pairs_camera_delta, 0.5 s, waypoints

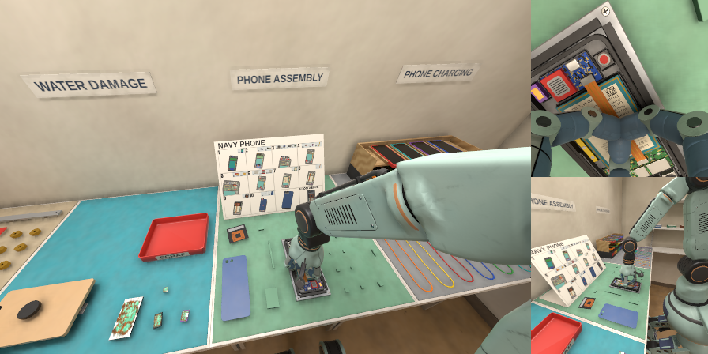R 111 279 547, 0 77 64, -63 -50 59, 0, tips 0 -5 131, 5 3 132, -6 3 131. Base. Camera 577, 0 -77 -64

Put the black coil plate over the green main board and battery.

position x=+1 y=-16 z=-13 rotation rx=-0.3 ry=+0.0 rz=+0.0 grip=+36 thumb thumb_x=+0 thumb_y=+24 thumb_z=-25 index index_x=-30 index_y=-18 index_z=-42 middle middle_x=+31 middle_y=-17 middle_z=-42 | base forward=+0 left=+0 turn_left=+0.0
